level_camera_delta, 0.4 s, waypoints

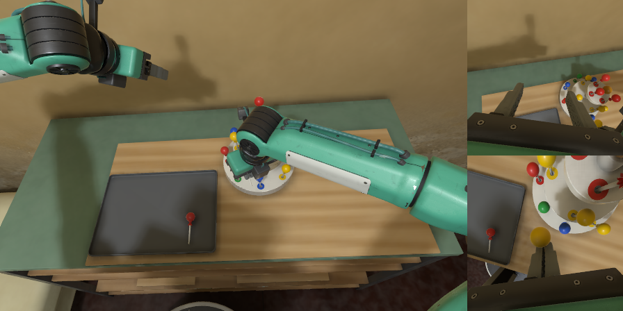R -1 587 331, -12 98 14, 89 5 45, 2. L -209 357 459, 22 76 61, 94 0 -33, 70. Base. Camera 763, -6 83 55, 100 7 0

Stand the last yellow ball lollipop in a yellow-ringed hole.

R592477557535474526498 L500500500 B500500500
